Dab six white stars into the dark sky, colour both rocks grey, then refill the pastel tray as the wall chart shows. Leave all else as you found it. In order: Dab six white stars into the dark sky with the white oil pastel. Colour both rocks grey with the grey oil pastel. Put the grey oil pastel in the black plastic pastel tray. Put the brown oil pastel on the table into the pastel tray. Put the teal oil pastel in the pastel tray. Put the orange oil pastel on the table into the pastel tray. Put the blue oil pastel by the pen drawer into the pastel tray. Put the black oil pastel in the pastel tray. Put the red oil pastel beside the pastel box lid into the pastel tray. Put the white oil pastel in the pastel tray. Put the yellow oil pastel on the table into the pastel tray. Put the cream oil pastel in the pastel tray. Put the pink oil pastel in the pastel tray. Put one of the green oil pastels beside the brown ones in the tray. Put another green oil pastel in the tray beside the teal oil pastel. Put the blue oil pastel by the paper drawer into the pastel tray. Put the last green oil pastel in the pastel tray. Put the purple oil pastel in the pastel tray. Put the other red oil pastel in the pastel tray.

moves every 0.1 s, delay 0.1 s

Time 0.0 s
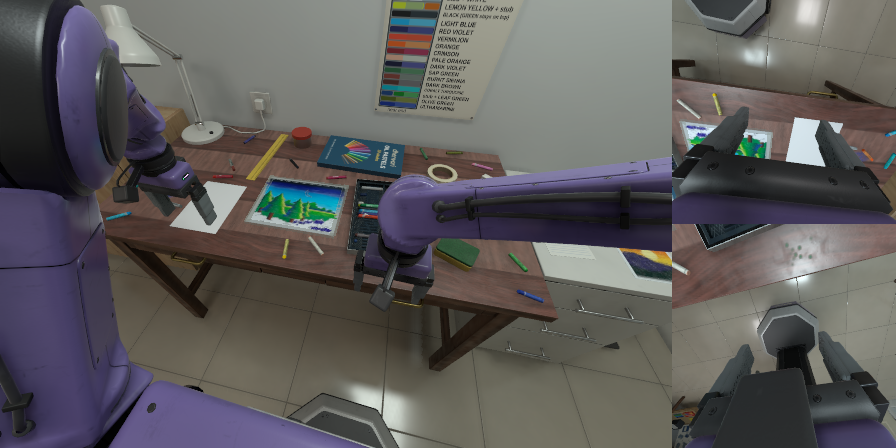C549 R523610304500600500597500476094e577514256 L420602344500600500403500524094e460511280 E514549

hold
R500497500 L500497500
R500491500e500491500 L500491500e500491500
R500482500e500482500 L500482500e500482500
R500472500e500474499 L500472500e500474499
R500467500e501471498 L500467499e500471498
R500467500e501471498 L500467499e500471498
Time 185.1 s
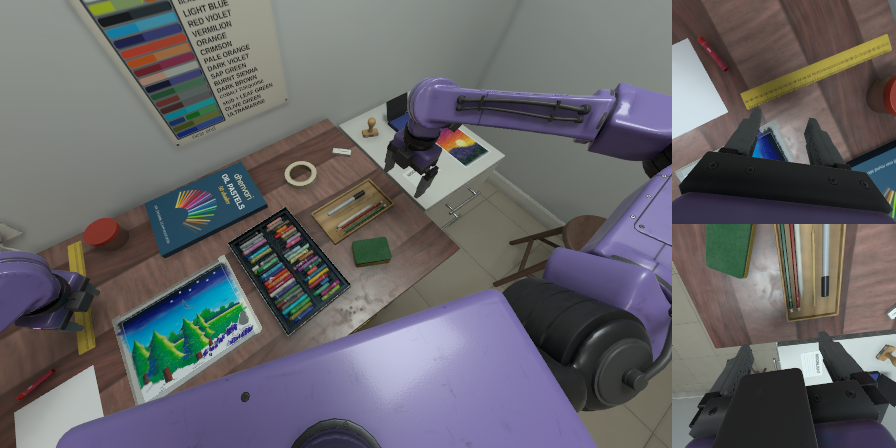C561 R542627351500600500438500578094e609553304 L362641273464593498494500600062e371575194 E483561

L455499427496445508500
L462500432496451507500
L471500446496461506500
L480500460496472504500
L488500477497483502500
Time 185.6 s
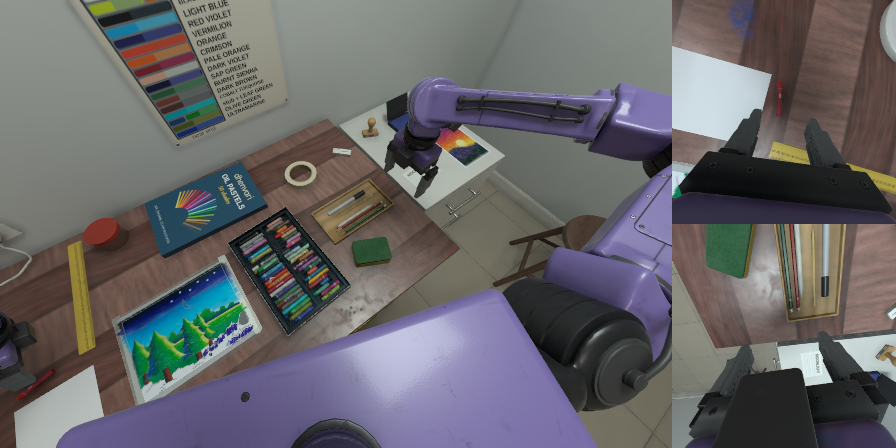C561 R542627351500600500438500578094e609553304 L346641248467589470433500574062e377575183 E483561

L494500488
hold
hold
hold
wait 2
L495510495500500500465
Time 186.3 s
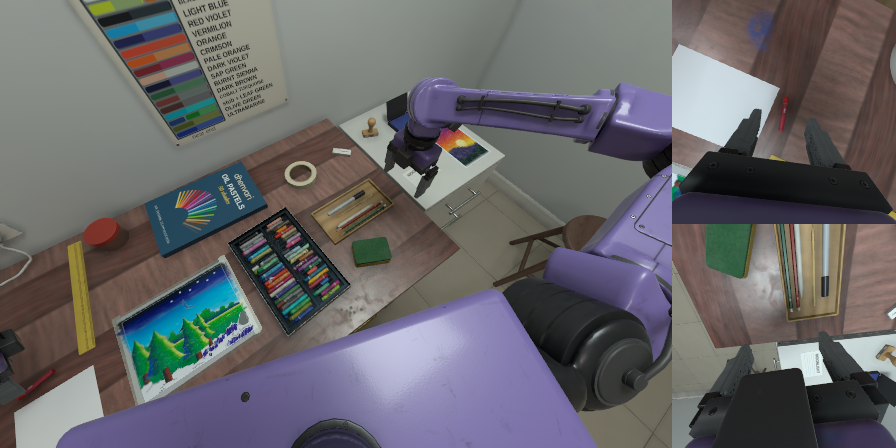C561 R542627351500600500438500578094e609553304 L344641244469588465425500566062e377574182 E483561

L490521491
L487534487
L487539488
L491536491
L495529495
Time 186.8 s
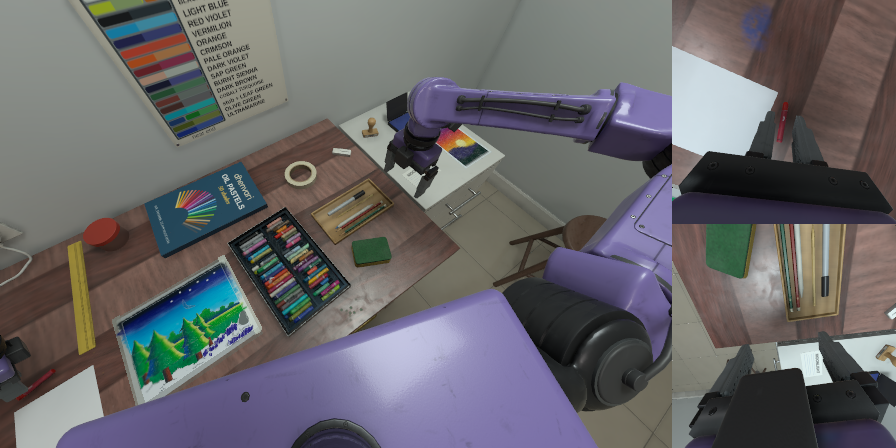C561 R542627351500600500438500578094e609553304 L340649240469588465425501566027e377575183 E483561

L499517498
L500509499500501501480
hold
hold
hold
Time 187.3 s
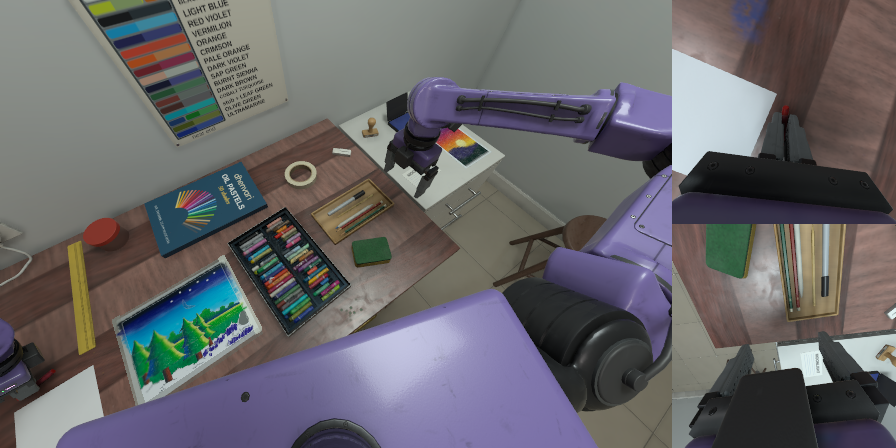C561 R542627351500600500438500578094e609553304 L339657239469588465425500567010e376575184 E483561

hold
hold
L501489500
L503476502
L513459510
L528452520500501500500
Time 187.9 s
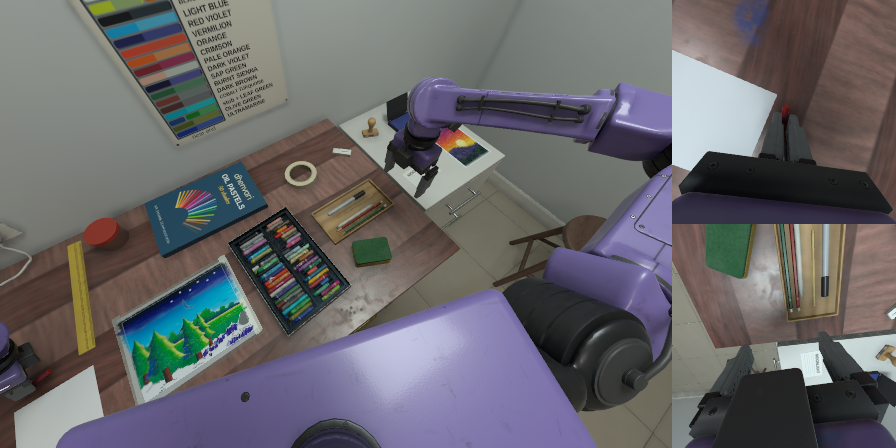C561 R542627351500600500438500578094e609553304 L340653239468588465426500567009e377575183 E483561

L546461533500502500500
L559476544500503500500
L568490550
L572497552499503499500
L575499552499503499500
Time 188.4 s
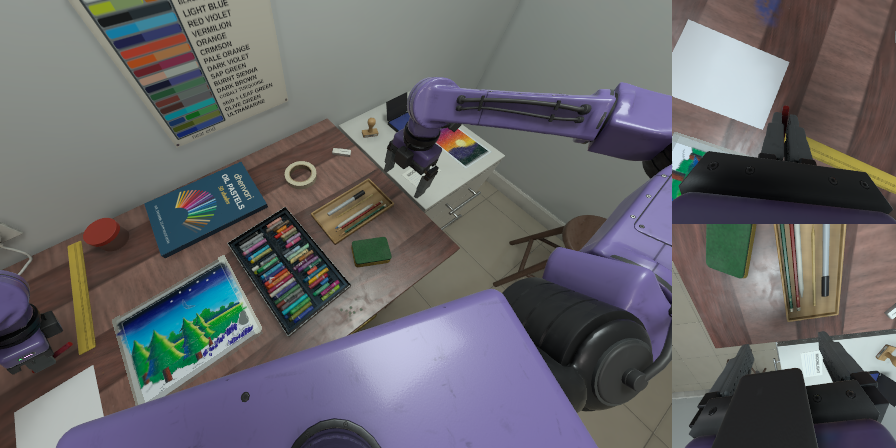C561 R542627351500600500438500578094e609553304 L359641254467588466428499569009e374573188 E483561

L576500551500503499500
L577500550500503500500
L578500549500503500500
L578500548500504500500
L579500548500504499500e510499593
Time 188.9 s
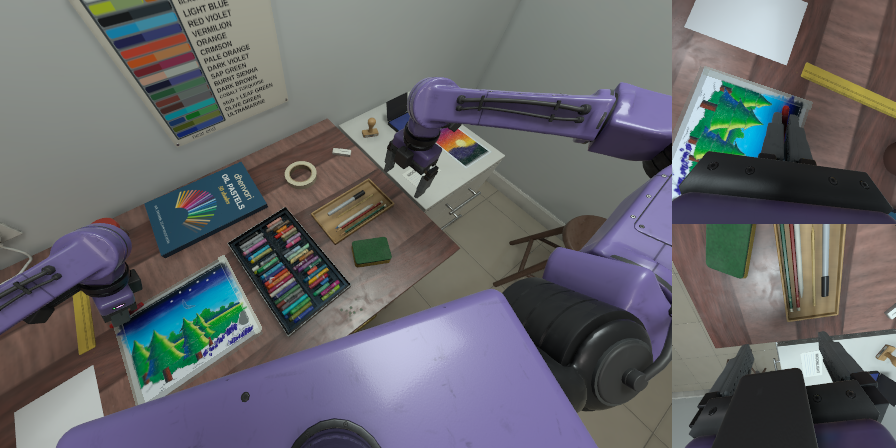C561 R542627351500600500438500578094e609553304 L388641273465588467431500572009e366573217 E483561

L579500547
L580500547500503499500
L580500547501503499500e540497588
L580500547501503499500e547497582
L580500546501503499500e555500575
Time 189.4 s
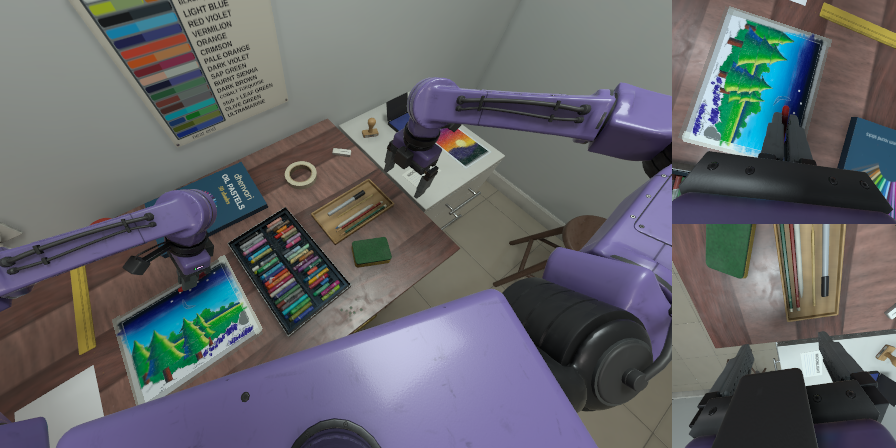C561 R542627351500600500438500578094e609553304 L418641292464588469434500575009e374572254 E483561

L578502545501503499500e560502567
L570510540501503499500e557510554
L558520532e550518540
L539527521500502499500e536522525
L521528511e521524512
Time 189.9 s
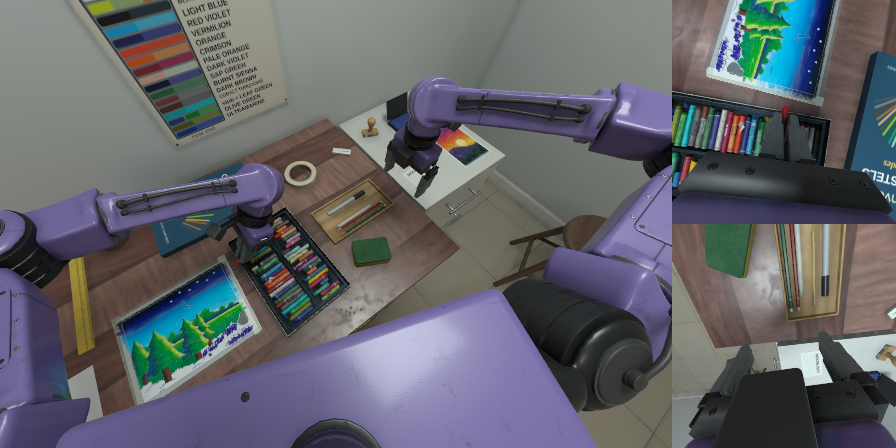C561 R542627351500600500438500578094e608553304 L445644308463588470437500578009e395573280 E483561

L508526504
L503521501
L501514500
L501508500501500500500
hold
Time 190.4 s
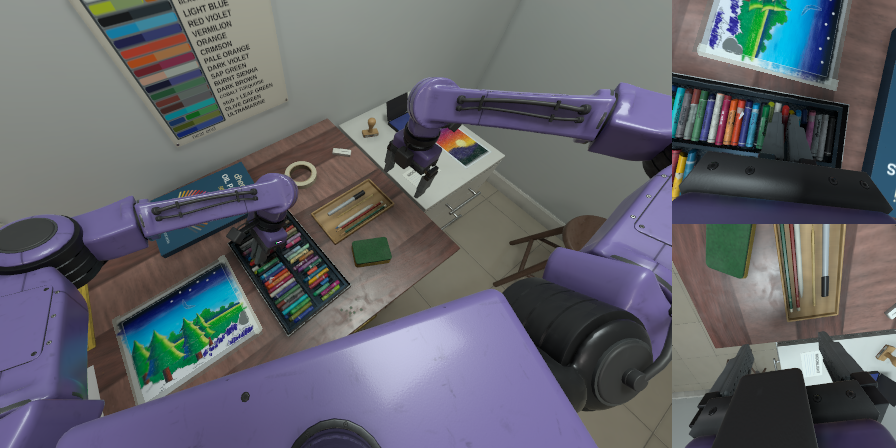C561 R542627351500600500438500578094e609553304 L449653310463588470438501578009e401581283 E483561

L500501500
hold
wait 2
L500500500500500500505
hold
hold
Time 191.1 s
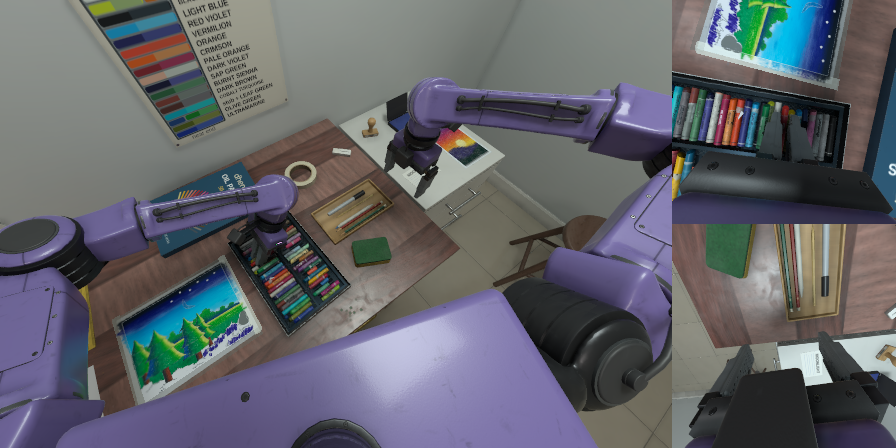C561 R542627351500600500438500578094e609553304 L449654310463588471438500578014e401581283 E483561

hold
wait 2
L500486500
L500470501501500499500
L500446504504500495500e486468494
Re500500500 L500429506508500489540e475463485
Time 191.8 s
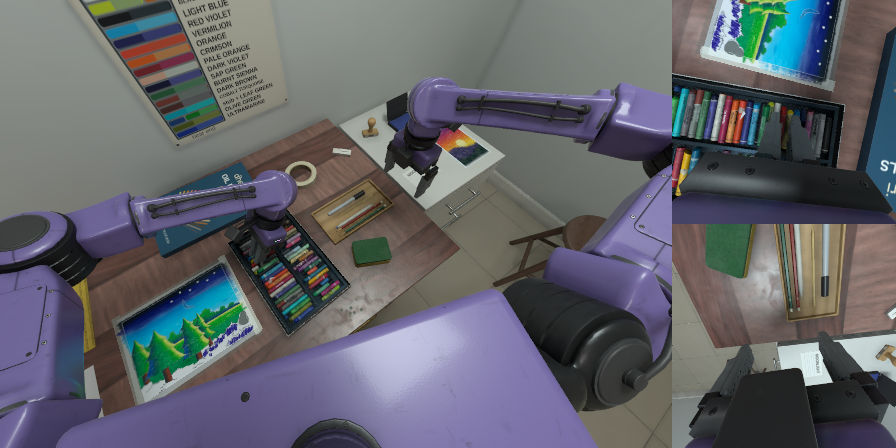C561 R542627351500600500438500578094e609553304 L449649310464589471438500578014e401579283 E483561

L500421509512500484540e468467477
L500424510515500482540e467471473
L500438509513500484540e472480475
L500455507510500488536e480488481
L500474505506500492500e488494488
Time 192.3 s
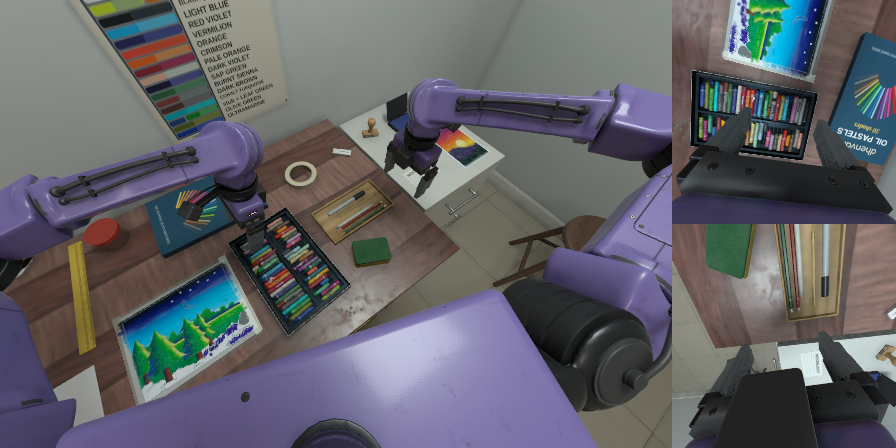C561 R542627351500600500438500578094e609553304 L449621313482598487438500578094e390566275 E483561

L501487503e494497494
Le498499498
hold
hold
hold
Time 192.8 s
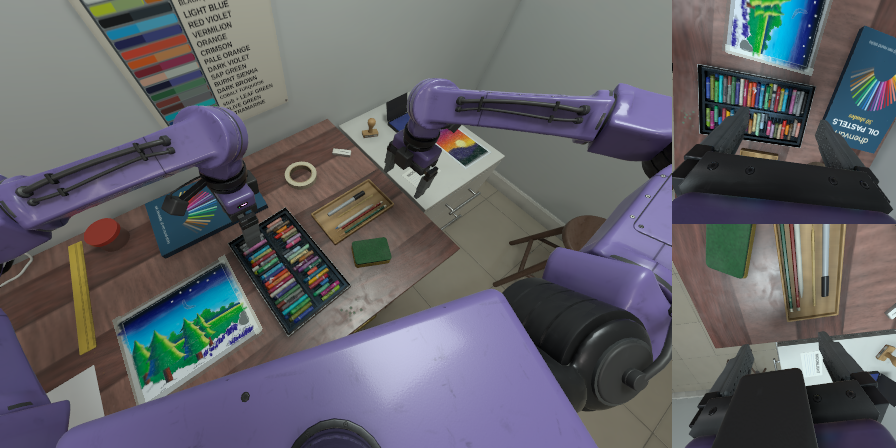C561 R542627351500600500438500578094e609553304 L450617314488599490438500578094e387565272 E483561

hold
hold
hold
hold
hold
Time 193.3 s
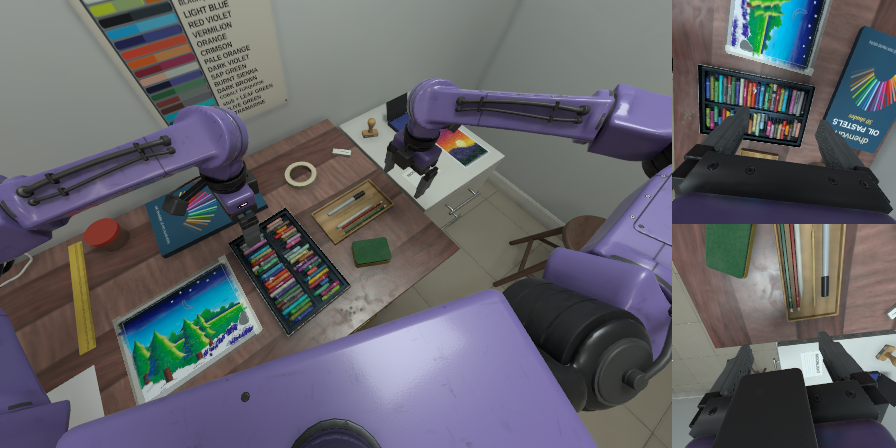C561 R542627351500600500438500578094e609553304 L450617314488599490438500578094e387565272 E483561

done
